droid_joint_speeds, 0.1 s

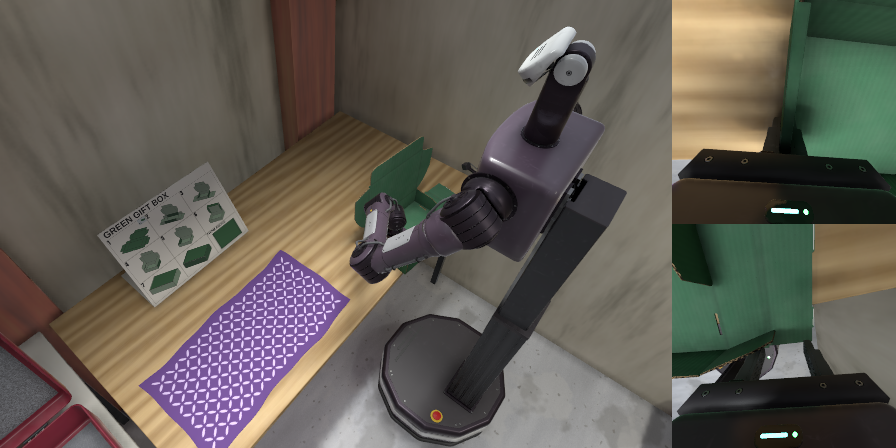R joints -34 -4 35 110 -53 -68 26, 220 -357 831, 6 -1 -100, -10 -99 0, 55. L joints 36 18 -78 78 -66 -47 129, 344 27 803, 1 1 -100, -11 -99 -1, 9. Torso joints 887. Base. Camera -84 854 2073, 40 -50 -77, -77 -64 1

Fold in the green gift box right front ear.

[0.34, -0.03, -0.27, -0.12, 0.36, -0.39, -0.13, 0.50, 0.00, 0.00, 0.00, 0.01, 0.00, 0.00, 0.00, 0.96, 0.000, 0.000, 0.000, 0.00]
